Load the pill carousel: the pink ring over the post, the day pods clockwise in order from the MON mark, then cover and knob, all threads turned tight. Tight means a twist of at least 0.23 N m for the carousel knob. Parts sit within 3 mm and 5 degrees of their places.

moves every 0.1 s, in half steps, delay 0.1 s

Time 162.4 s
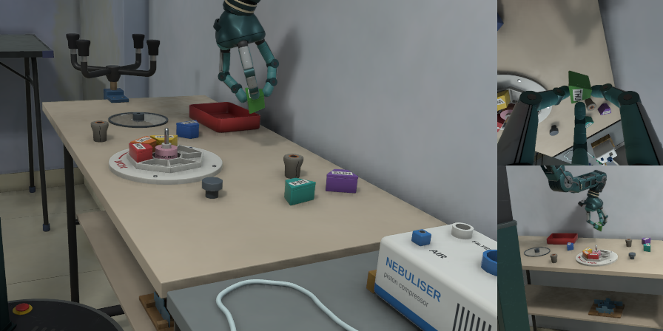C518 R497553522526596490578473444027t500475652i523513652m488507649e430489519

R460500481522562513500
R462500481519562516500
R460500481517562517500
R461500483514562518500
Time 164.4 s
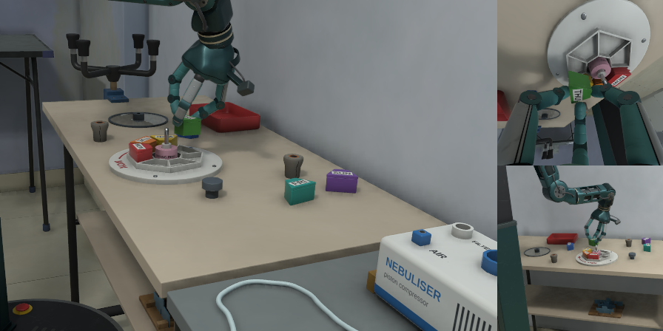C518 R467563510457589517415467458027t500475652i523513652m488507649e414495512

hold
R498500501500500500500
hold
hold
R500504500
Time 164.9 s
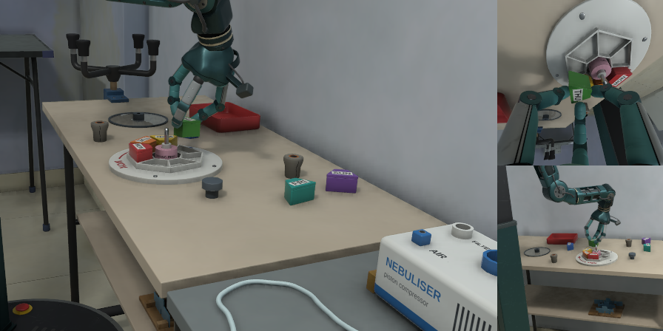C518 R467563510457589517415466460027t500475652i523513652m488507649e414495512

R500508500
R500516500501502497500
R500522500
R498526501501502497500
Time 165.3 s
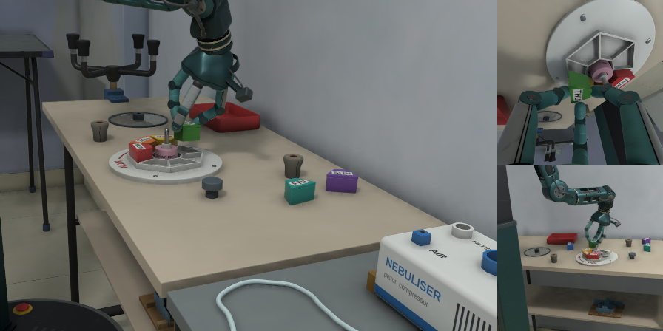C518 R467566510458589518414467460027t500475652i523513652m488507649e414495512

R500524500
R498520501499502498500
R500514500
R500510500
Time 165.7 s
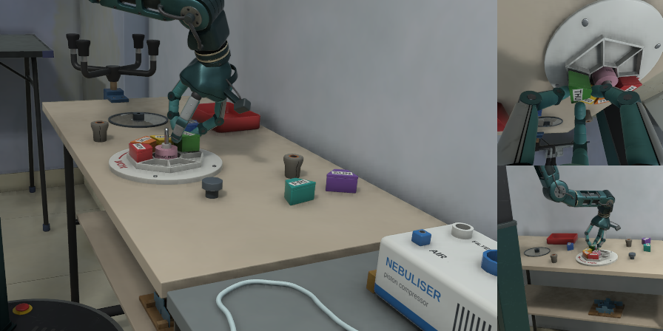C518 R467571510459589518413468461027t500475652i523513652m488507649e415495512

R502506499
hold
hold
R500500500
hold
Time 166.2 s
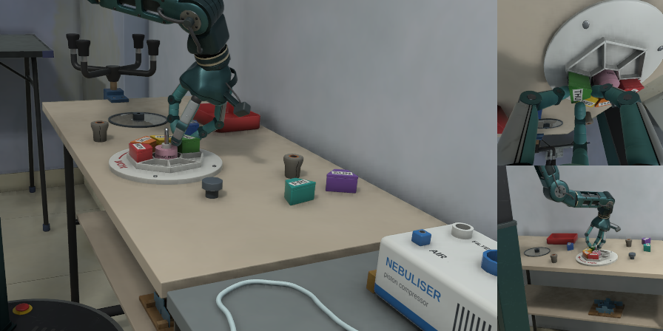C518 R467572510459590518413469461027t500475652i523513652m488507649e415495512

Rt500506498i493496498
Rt500502499i498499499
R500502500t500499500i501500500
Rt500499500m499501500
Rt500498500i502501500m498501500
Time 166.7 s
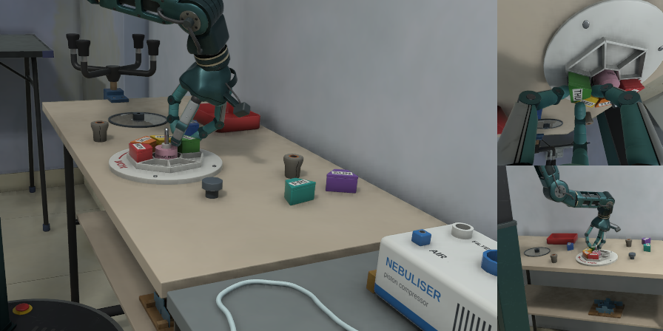C518 R467572510459590518413468461029t500473653i524514652m488507649e415495512

Ri503502500m497502500
Rt500495499i506504500m492505501
Rt500494500i508505501m488507503
R500498500t500496500i509505501m488507503
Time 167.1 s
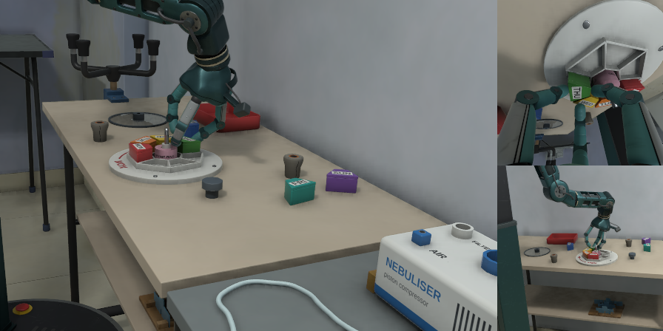C518 R467572510459590518413468461036t500469652i525515651m483510649e415495512

R499488498i509505502
R498474501502500499500i508505502m495503501
R498454507505496496500i503502501m497502501
R500438517506490489500t500498500i499499500m496502501
